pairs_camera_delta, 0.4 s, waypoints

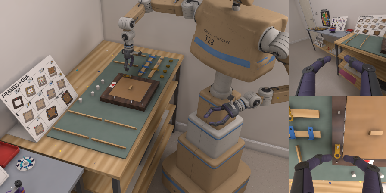R -99 -177 1932, -1 79 61, -35 57 -74, 26, tips 0 -22 130, 0 21 131. L 309 110 1447, -91 41 -10, -34 -57 75, 34, tips 0 25 146, 0 -25 146. Base. Camera 1937, 1 -79 -61

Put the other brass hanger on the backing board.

R: position x=+0 y=+0 z=-2 rotation rx=-0.1 ry=-0.1 rz=+0.0 grip=-1 thumb thumb_x=+0 thumb_y=+0 thumb_z=+0 index index_x=+0 index_y=+1 index_z=+0 | L: position x=+0 y=+2 z=-1 rotation rx=-0.1 ry=+0.0 rz=+0.0 grip=+1 | base forward=+56 left=+35 turn_left=-3.7
